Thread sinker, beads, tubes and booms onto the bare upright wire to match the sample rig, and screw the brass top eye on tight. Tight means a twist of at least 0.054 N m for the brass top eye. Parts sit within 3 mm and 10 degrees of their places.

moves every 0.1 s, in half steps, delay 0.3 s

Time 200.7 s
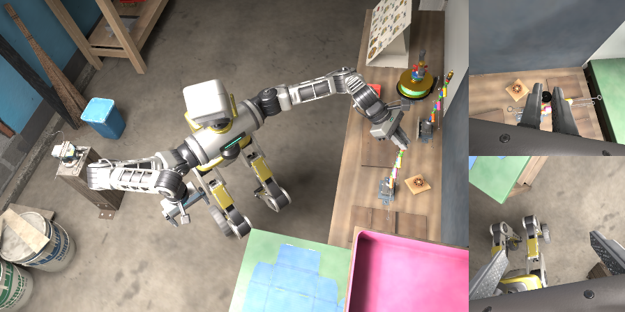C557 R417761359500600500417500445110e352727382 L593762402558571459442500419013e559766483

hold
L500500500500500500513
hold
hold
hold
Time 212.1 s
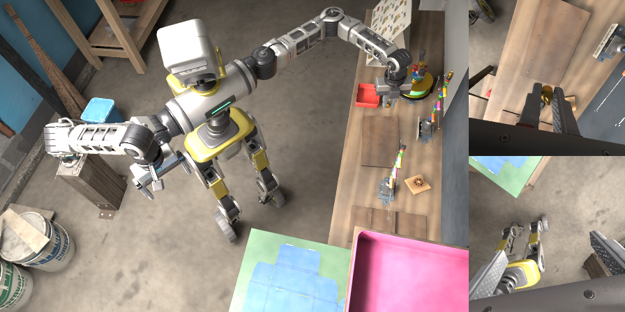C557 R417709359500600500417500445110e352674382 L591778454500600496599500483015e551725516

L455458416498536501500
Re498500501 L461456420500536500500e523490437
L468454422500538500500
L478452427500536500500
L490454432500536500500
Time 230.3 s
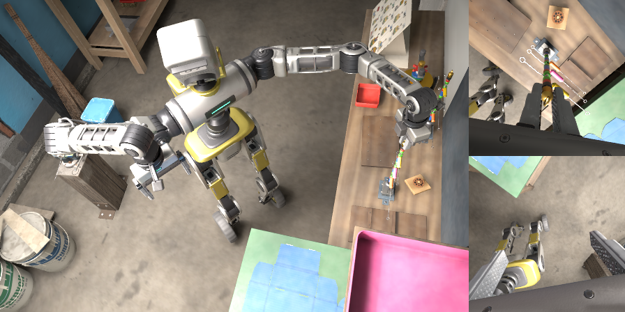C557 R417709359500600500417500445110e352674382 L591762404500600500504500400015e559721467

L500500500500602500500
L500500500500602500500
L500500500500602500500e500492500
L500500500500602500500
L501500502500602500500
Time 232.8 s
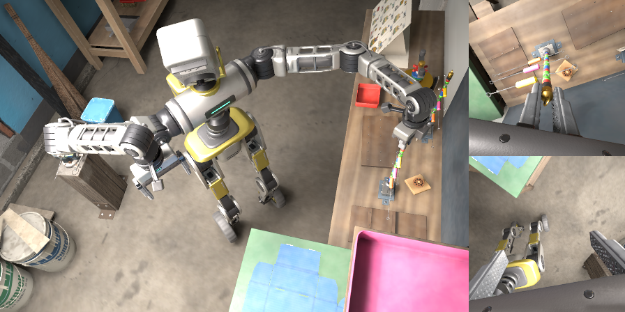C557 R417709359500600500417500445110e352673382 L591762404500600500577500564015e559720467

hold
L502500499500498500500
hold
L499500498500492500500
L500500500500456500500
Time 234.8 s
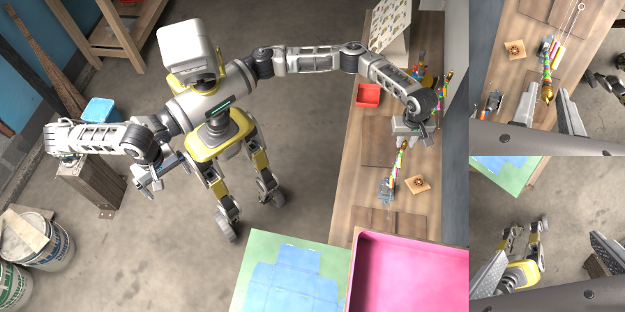C557 R417709359500600500417500445110e352673382 L591762404499600500400499491026e559721467

L500500500500390500500e499494504
L500500500500390500500
L502498499500390500500
L500500500500392500500
L500500500500392500500
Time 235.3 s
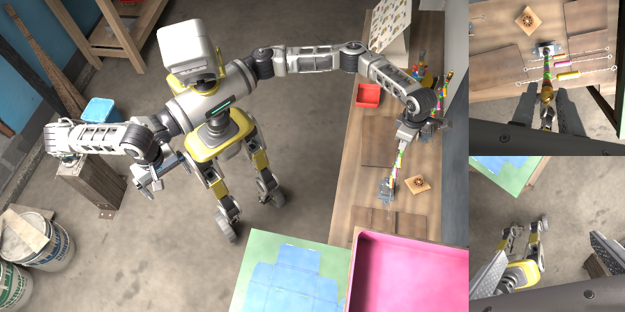C557 R417709359500600500417500445110e352674382 L591762404500600499454499411026e559720467

L500500500500390500500
L500500500500390500500
L500502500500390500500
L500500500500390500500
L500500500500392500500
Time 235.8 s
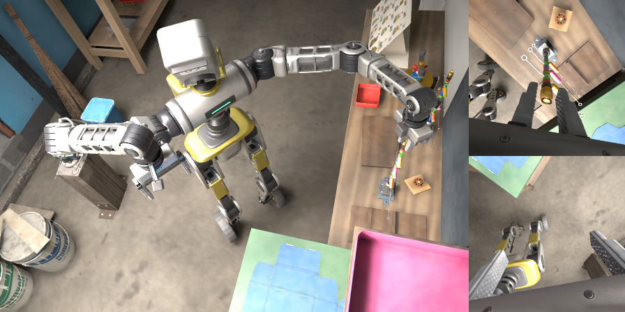C557 R417709359500600500417500445110e352674382 L591762404500600499551499414026e559721467

L500500500500392500500
L500500500500398500500
L500500500500434500500
hold
hold
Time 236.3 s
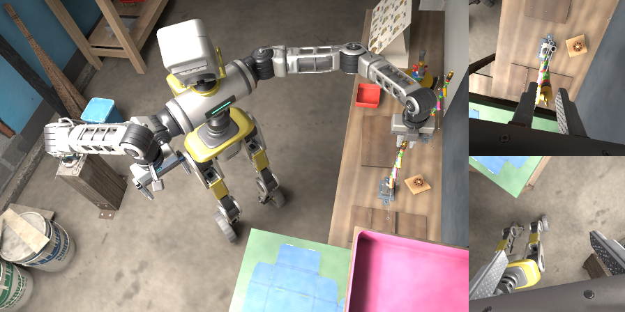C557 R417709359500600500417500445110e352674382 L591762404501600500600499495026e559722467

L500500500501500502495
hold
L500500500500500500495
hold
L500500500500500500495
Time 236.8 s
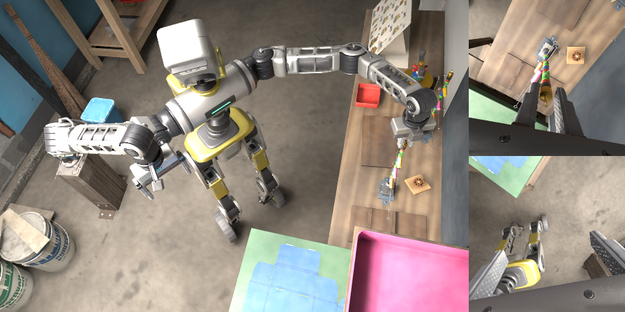C557 R417709359500600500417500445110e352674382 L591762404500600501600500506021e559722466

hold
L502500499500508500495
L502500499500546500500
L502500499500586500504
L502500499498604501500
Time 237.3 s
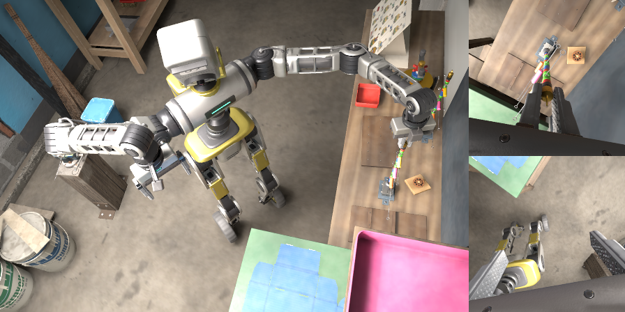C557 R417709359500600500417500445110e352674382 L591762404500600500600500504015e559722466

L502500499498608501500
L502500499500610500500
L502500499499610498500e501494502
L502500499499610498500
L502500499500610500500
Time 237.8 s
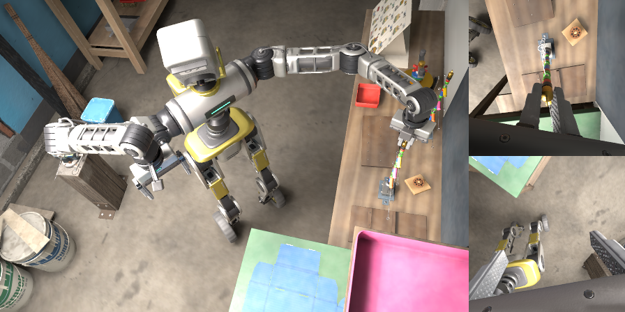C557 R417709359500600500417500445110e352674382 L591762404500600500565500424015e559722466

L502500499500610500500
L502500499500610500500
L502500499500610500500
L502500499498610501500
L502500499498610501500
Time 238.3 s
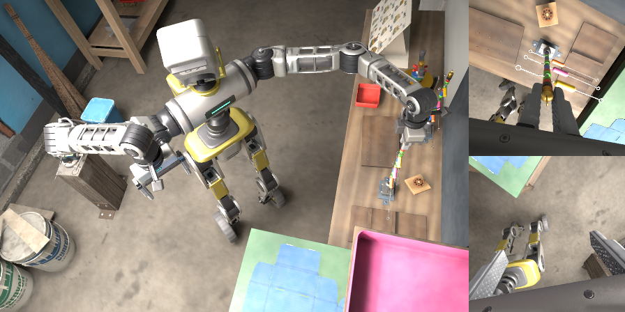C557 R417709359500600500417500445110e352674382 L591762404500600500470500404015e559721466

L502500499499608498500
L502500499499608498500
L502500499500610500500
L502500499500610500500
L500500500500610500500
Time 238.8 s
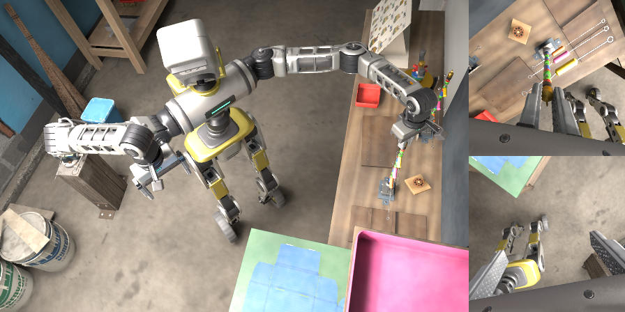C557 R417709359500600500417500445110e352674382 L591762404500600500403500474015e559721467

L500500500500610500500
L500500500500608500500
L500500500500608500500e501492497
L500500500500610500500
L500500500500610500500
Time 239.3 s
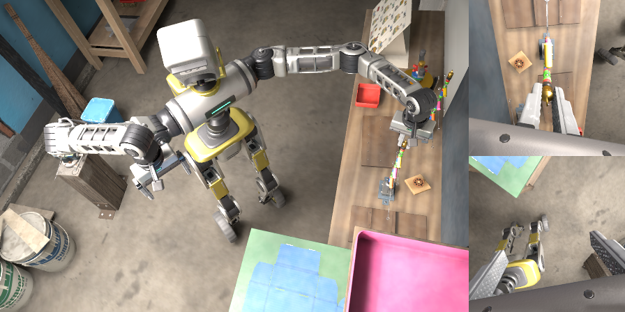C557 R417709359500600500417500445110e352674382 L591762404500600500426500568015e559721467

L500500500500610500500
L500500500501610502500
L500500500500610500500
L500500500500608500500
L500500500500602500500
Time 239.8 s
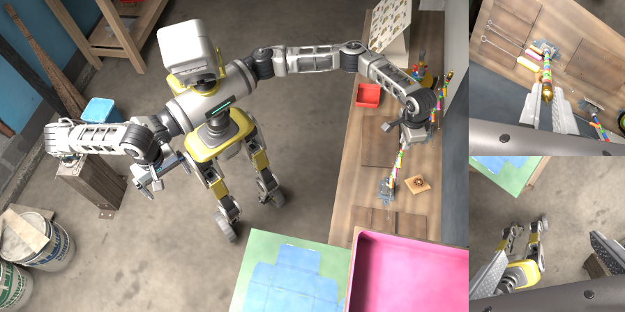C557 R417709359500600500417500445110e352674382 L591762404500600500518500598015e559720467

L500500500500564500500
L500500500500524500500
hold
hold
L500500500500500500511
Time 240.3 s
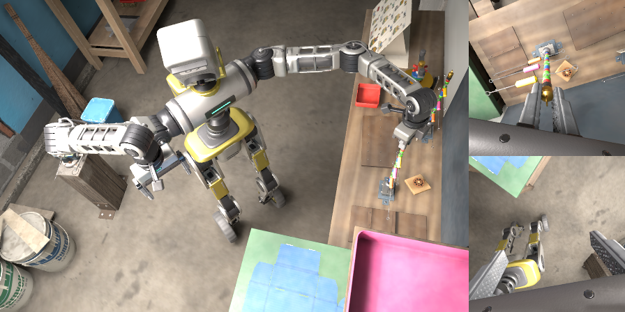C557 R417709359500600500417500445110e352674382 L591762404500600500577500564015e559720467

hold
L500500500500492500500
L500500500500456500500
L500500500500416500500
L500500500500394500500
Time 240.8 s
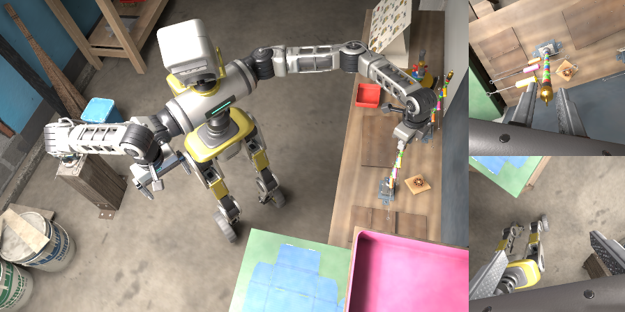C557 R417709359500600500417500445110e352674382 L591762404500600500575500566026e559720467

L500500500500390500500
L500500500500390500500
L500500500500390500500e500494500
L500500500500390500500
L500500500500390500500
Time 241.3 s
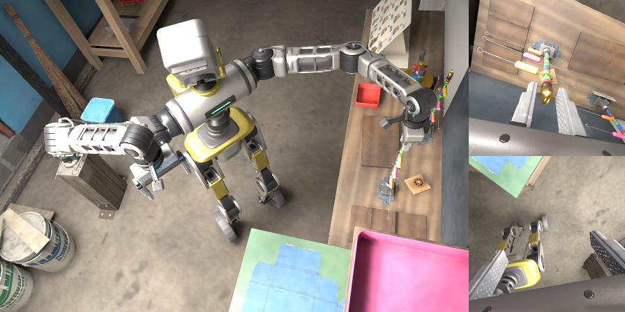C557 R417709359500600500417500445110e352674382 L591762404500600500495500600026e559721467

L500500500500392500500
L500500500500392500500
L500500500500390500500
L500500500500390500500
L500500500500390500500
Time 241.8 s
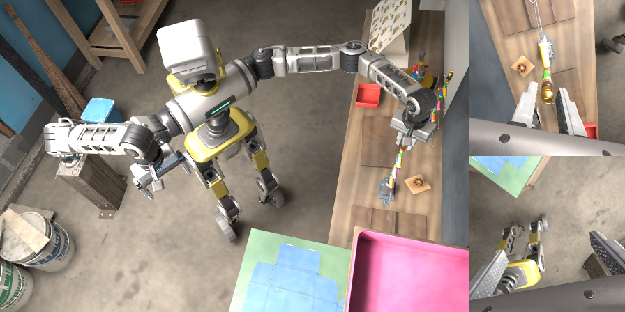C557 R417709359500600500417500445110e352674382 L591762404500600500413500549026e559720467

L500500500500390500500
L500500500500390500500
L500500500500392500500
L500500500500392500500
L500500500499390498500
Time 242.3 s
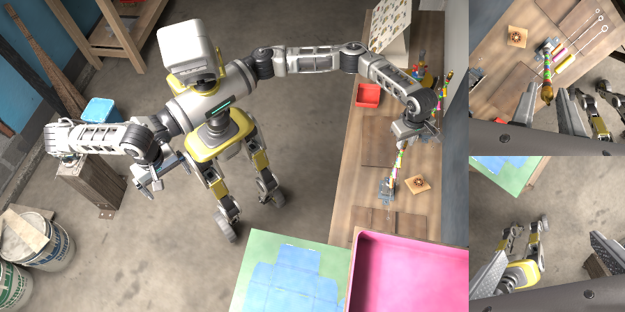C557 R417709359500600500417500445110e352674382 L591762404499600500412500452026e559721467

L500500500499390498500e501492504
L500500500500390500500
L500498500500390500500
L500500500500390500500
L500500500500390500500
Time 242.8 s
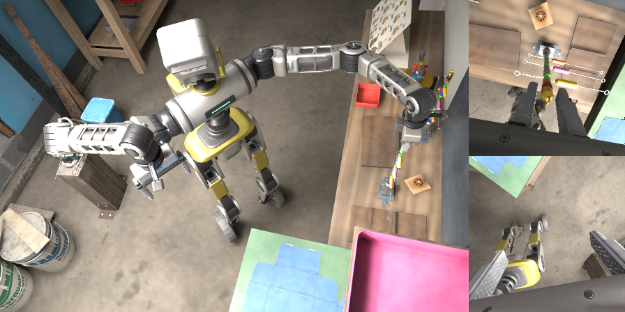C557 R417709359500600500417500445110e352673382 L591762404500600499493500400026e559720467

L500500500500390500500
L500500500500392500500
L500500500500398500500
L500500500500436500500
L500500500500476500500
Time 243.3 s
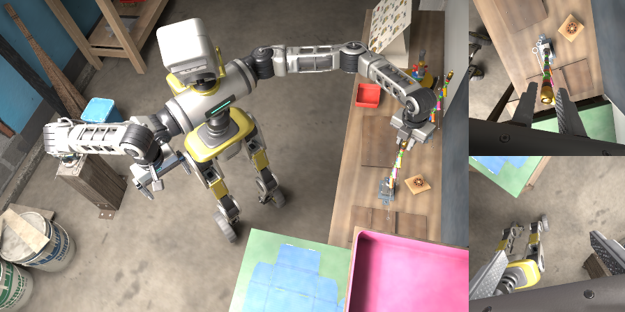C557 R417709359500600500417500445110e352673382 L591762404501600500581499441026e559721467

hold
L500502500500500500495
hold
L500500500500500500495
hold
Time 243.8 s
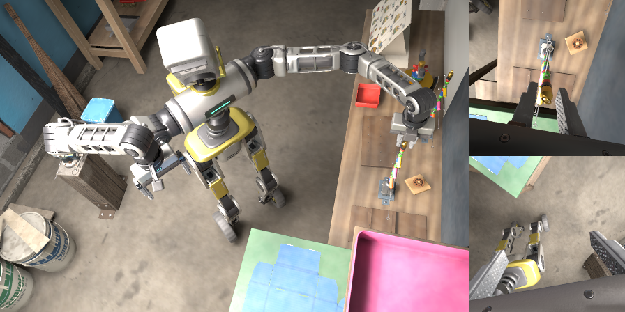C557 R417709359500600500417500445110e352673382 L591762404501600500594499467022e559721467

L500500500500500500495
hold
L502500499500508500495
L502500499500544500500
L502500499500584500495
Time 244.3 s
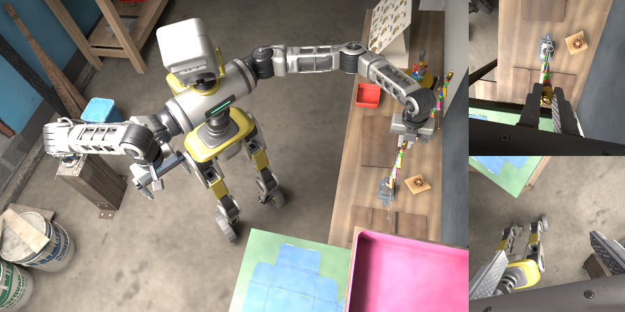C557 R417709359500600500417500445110e352673382 L591762404501600500594499467015e559721467

L500500500500602500500
L500500500500606500500
L500500500500606500500
L500500500500606500500
L500500500500606500500
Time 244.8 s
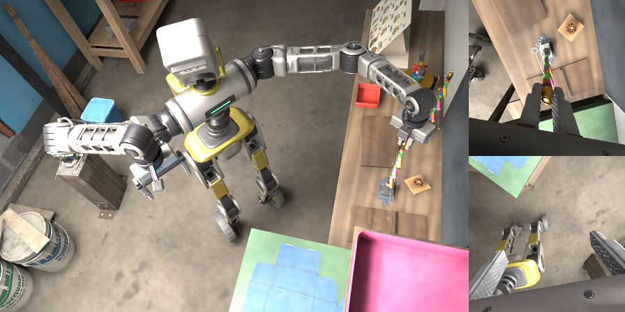C557 R417709359500600500417500445110e352673382 L591762404501600500551500414015e559721467

L500500500500606500500
L500500500500606500500
L500500500500608500500
L500500500500608500500
L500500500500606500500
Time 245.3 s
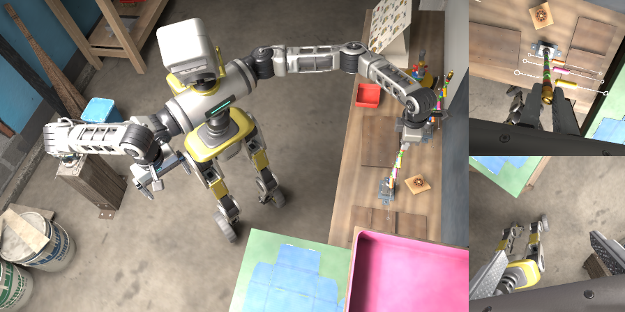C557 R417709359500600500417500445110e352673382 L591762404500600499457499410015e559721467

L500500500500606500500
L500500500502606499500
L500500500500606500500
L501500502500606500500
L501500502500608500500
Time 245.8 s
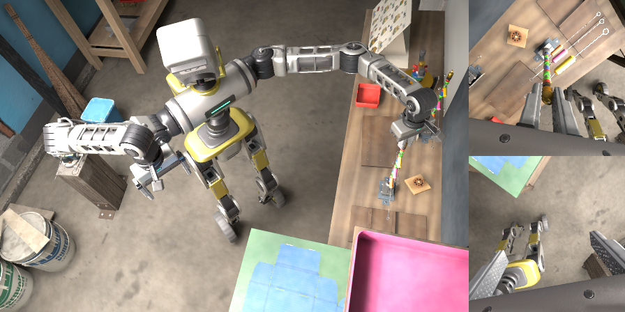C557 R417709359500600500417500445110e352673382 L591762404500600500401500486015e559721467

L501500502500608500500
L502500499500606500500
L502500499500606500504e498494501
L503500501500606500500
L503500501500604500500
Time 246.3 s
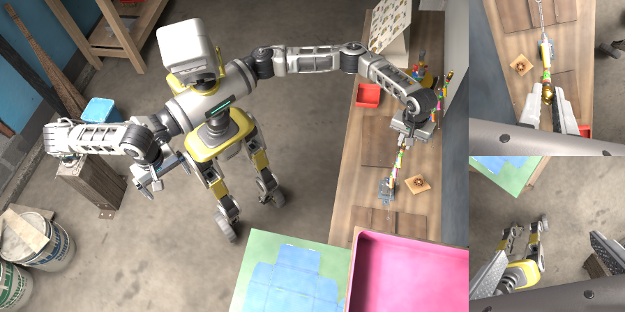C557 R417709359500600500417500445110e352673382 L591762404499600500433500575015e559721467

L503500501500596500500
L502500499500588500500
R500500500 L502500499500582500500
L500500500500576500504
L498500501500550500500
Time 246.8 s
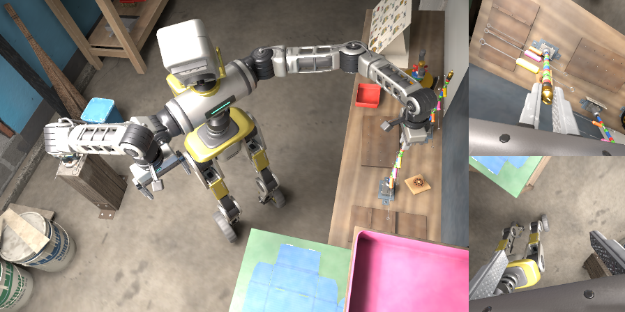C557 R417709359500600500417500445110e352674382 L591762404500600500517500598016e559720467

hold
hold
hold
hold
hold
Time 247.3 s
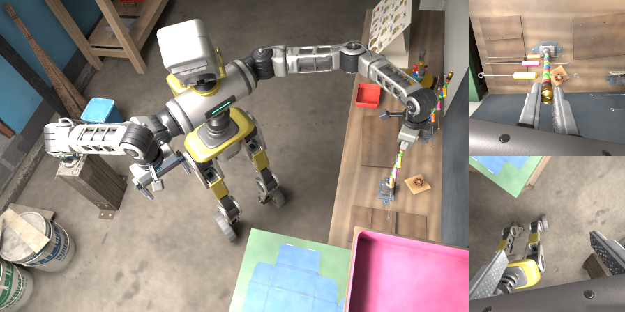C557 R417709359500600500417500445110e352674382 L591762404500600500552500586015e559720467

L501500502500500500519
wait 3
L499488498
L499464498
L489450506
L473452520
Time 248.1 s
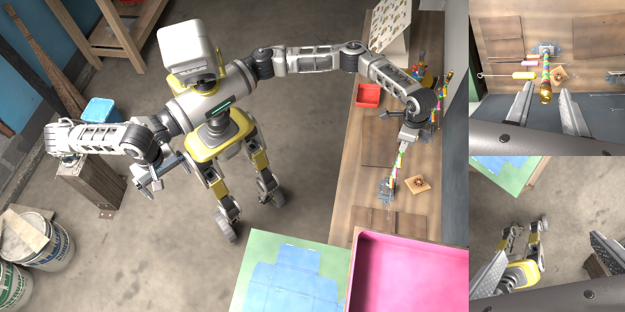C557 R417709359500600500417500445110e352674382 L591761404500600500552500586034e559720467

L453466535
L430480550
L416490559
L413492561e498502577
L421494556
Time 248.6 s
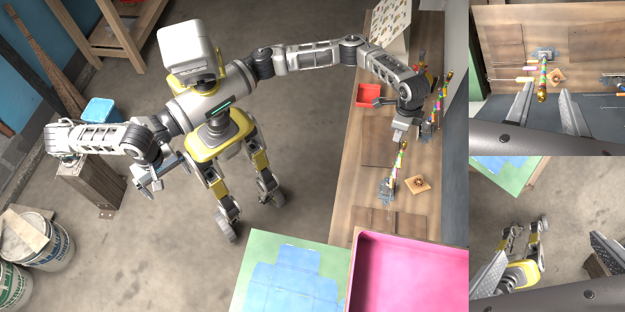C557 R417709359500600500417500445110e352674382 L582751410500600500552500586034e560718476

L434496547
L456498532
L479500513
L494500502
hold
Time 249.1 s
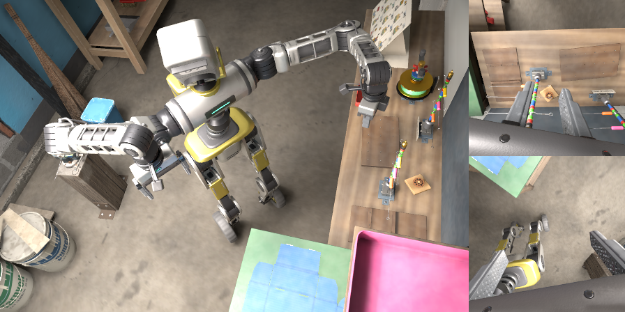C557 R417709359500600500417500445110e352674382 L563749424501600500552500586034e559719492

hold
hold
hold
hold
hold
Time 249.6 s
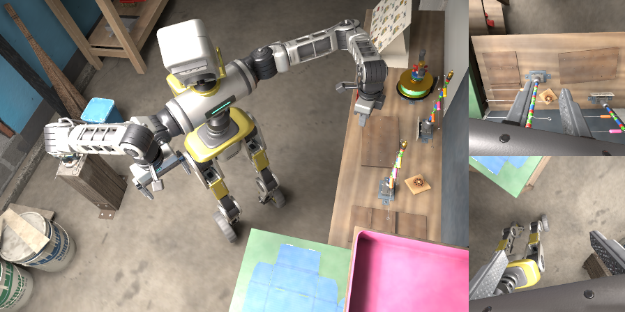C557 R417709359500600500417500445110e352674382 L563749424500600500552500586034e559719492

hold
hold
hold
hold
hold
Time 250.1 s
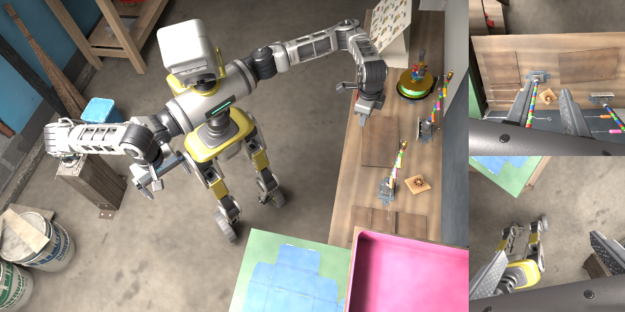C557 R417709359500600500417500445110e352674382 L563749424500600500552500586034e559719492

done
